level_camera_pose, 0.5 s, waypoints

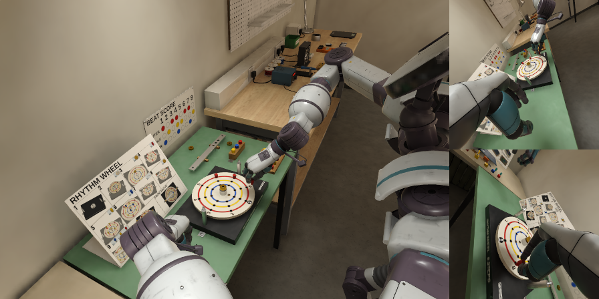R 82 811 890, -22 93 28, -92 -10 -38, 2, tips 21 41 153, 25 72 155, 9 55 82. L -145 708 482, -1 100 0, -5 0 -100, 42, tips 22 -27 153, 34 -89 154, 9 -89 154. Base. Camera 923, -2 60 80, 100 4 0
R521703472478593528408490462002t500500500i500500500m500500500 L464677371499600500495500400042t500500500i500500500m500500500 B500500500

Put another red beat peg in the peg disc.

R513706455477593527409489460000t501505499i501495499m500500502 L464677370499600500495500400042m500499500
